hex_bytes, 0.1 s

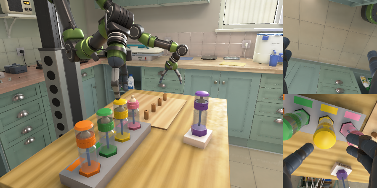R -76 194 587, 1 100 3, 9 -3 100, 55, tips 0 -37 145, 12 36 146, -12 36 146. L 203 367 1299, 0 100 0, -96 0 26, 126, tips 0 75 145, 12 -74 147, -12 -74 147. Base. Camera 1262, -1 33 94, 100 2 0

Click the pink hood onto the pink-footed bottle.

7FB8D781380F8067B88E2800800800800800800800800800800800800800800800000800800800800800800800800800800800800
